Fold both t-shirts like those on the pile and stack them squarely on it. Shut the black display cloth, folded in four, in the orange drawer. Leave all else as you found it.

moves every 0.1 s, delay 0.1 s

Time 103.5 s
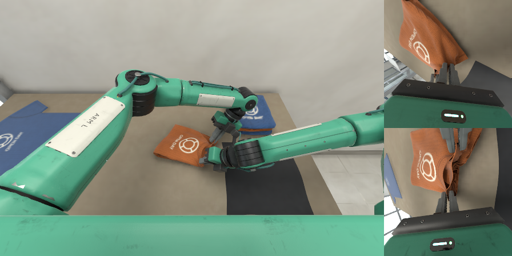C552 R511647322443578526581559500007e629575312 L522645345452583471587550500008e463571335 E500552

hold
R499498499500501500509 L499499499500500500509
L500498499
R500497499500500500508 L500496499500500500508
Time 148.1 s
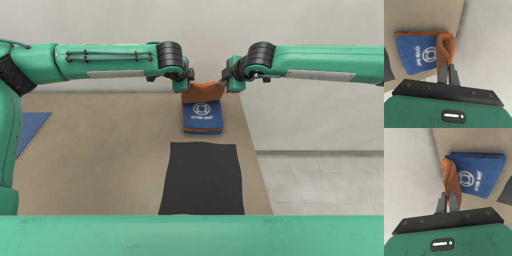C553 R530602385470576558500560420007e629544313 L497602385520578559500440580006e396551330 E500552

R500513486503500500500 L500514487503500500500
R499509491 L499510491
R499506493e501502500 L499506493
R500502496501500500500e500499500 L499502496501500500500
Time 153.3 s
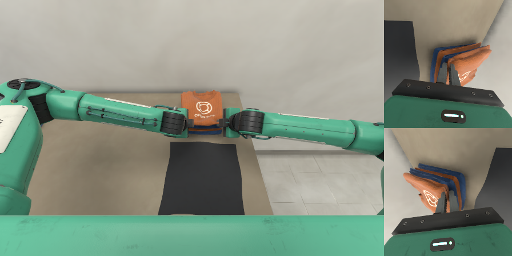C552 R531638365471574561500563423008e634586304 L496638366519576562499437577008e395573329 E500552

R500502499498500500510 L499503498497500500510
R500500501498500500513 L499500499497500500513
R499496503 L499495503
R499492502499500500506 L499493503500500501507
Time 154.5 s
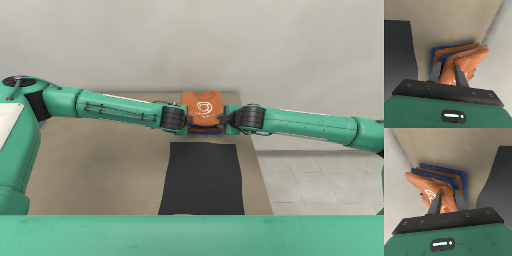C553 R531636366471575559500562421034e634585304 L496636366519577560500439579035e395571329 E500552

R500497482 L500497482e500500500
R500497483 L500497483
R500496484 L499495484
R500494485 L499494485
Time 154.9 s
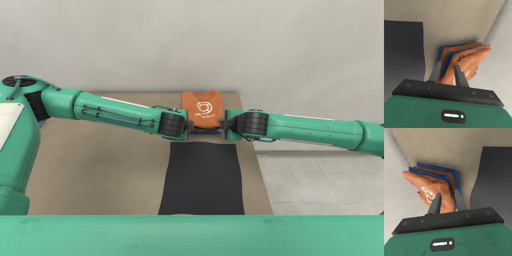C552 R531635359471575559500562421034e636585302 L496635359519577560499439579035e395571329 E500552

R501492486 L498492486
R502489486e502492499 L498489486
R502487487 L497487487
R503485488 L496485488
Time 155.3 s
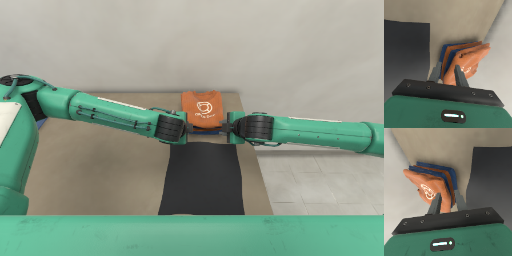C552 R532632353471575559500562421034e638584301 L495631353519577560499438579035e394570329 E500552

R503483489 L496484489e497487500
R503483490 L496483490e496488499
R503487493500500499500 L497486493e497492499
R501490496 L498491496
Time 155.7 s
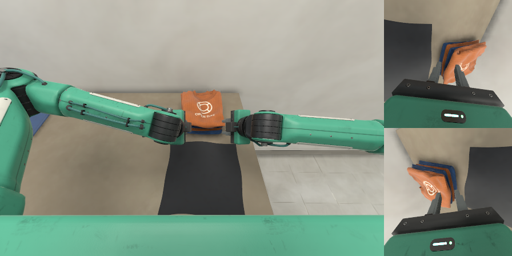C552 R533625349471575559500562421034e640581299 L494625349519577560500438579035e393566329 E500552

L499497497
hold
hold
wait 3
B500502500
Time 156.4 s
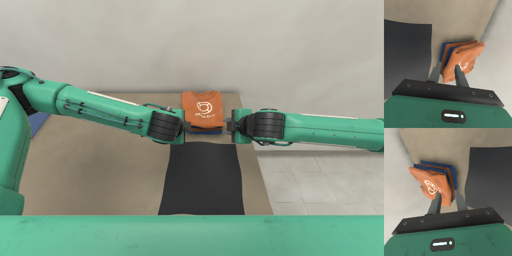C552 R534624349471575559500562421034e640579299 L493623349519577560500439579035e392564329 E500552

B500507500
B500513500
B500518500
B500523500
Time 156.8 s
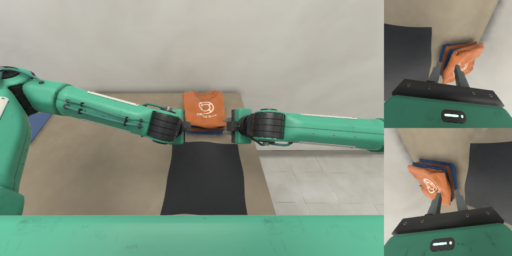C552 R533624349471575559500562421034e640579299 L493623349519577560500439579035e393564329 E500552

B500528500
B500533500
B499537500
B499542500
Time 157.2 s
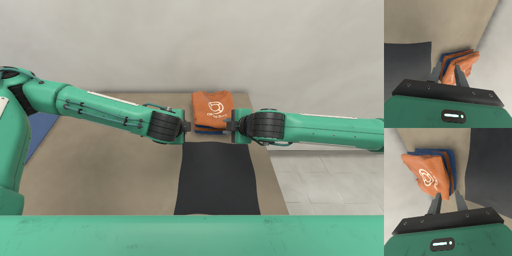C552 R533624349471575559500562421034e642579299 L493623349519577560500439579035e394564328 E500552

R499499498 B500547501
B500551501
B500555500
B500559500
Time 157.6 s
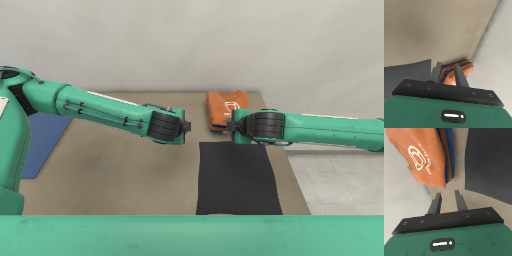C552 R533624349471575559500562421034e640579299 L493623349519577560500439579035e392564329 E500552

B500562501
B499565501
B499568500
L498499499 B499569500
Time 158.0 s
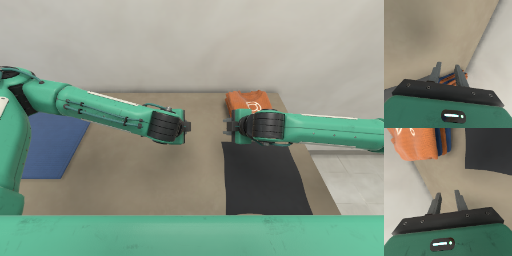C552 R534624349471575559500562421034e644579299 L493623349519577560500439579035e396564328 E500552

B500572501
B500575501
B500575500
B499577500
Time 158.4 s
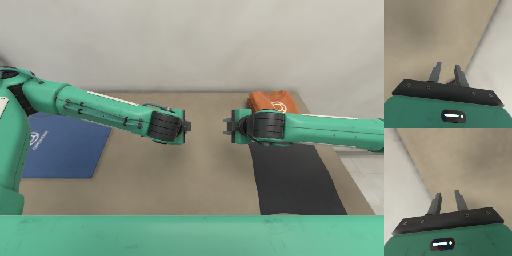C552 R534624349471575559500562421034e644579299 L493623349519577560500439579035e396564328 E500552

B499577501
B499578501
B500577500
B500577500
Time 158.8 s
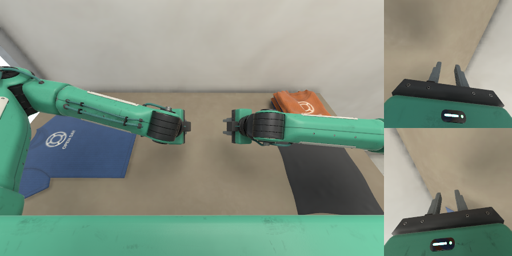C552 R534624349471575559500562421034e645579299 L493623349519577560499439579035e397564329 E500552

B499576501
B499575501
B499574500
B500573500
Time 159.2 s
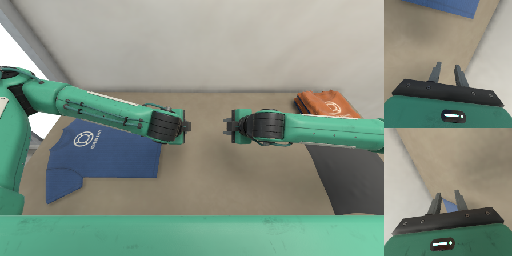C552 R534624349471575559500562421034e640579299 L493623349519577560500439579035e392564328 E500552

B500571501
B500567501
B499564500
B499561500
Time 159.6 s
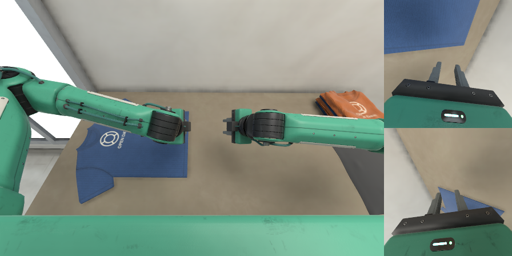C553 R534624349471575559500562421034e644579299 L494623349519577560499439579035e396564328 E500552

B500557500
B500554501
B500551501
B499546500
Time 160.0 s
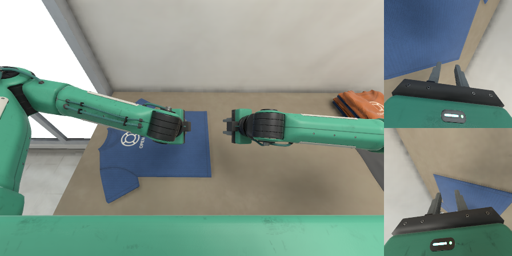C552 R534624349471575559500562421034e643579299 L493623349519577560500439579035e395564329 E500552

B500541500
B500537500
B500532500
B499527500
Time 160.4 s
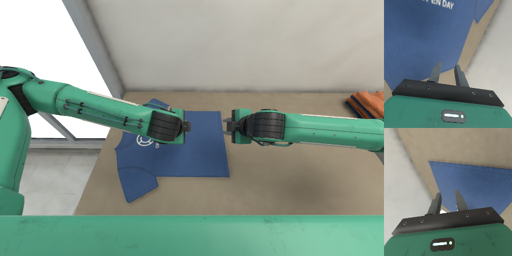C552 R534624349471575559500562421034e642579299 L494623349519577560499439579035e394564329 E500552

B500522500
B500516500
B500511500
B500506500
